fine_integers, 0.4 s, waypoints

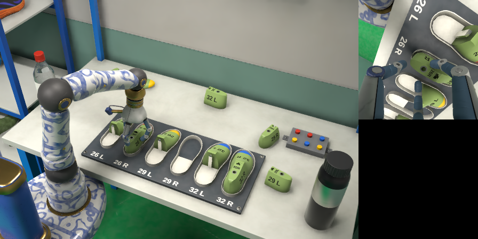R 310 -135 86, -14 5 -99, 99 0 -14, 56, tips 0 -36 147, 32 18 146, -31 18 146. Base. Camera -652 -771 1156, 69 32 -65, 42 -91 1
31009,-13531,8618,-21345,-21203,950,5589,0,-3567,14672,3217,1792,14615,-3061,1764,14598,0,0,0

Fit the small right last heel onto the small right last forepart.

31843,-14746,9852,-22260,-22094,128,5683,0,-3616,14670,3149,1785,14615,-3161,1865,14698,7,11,1
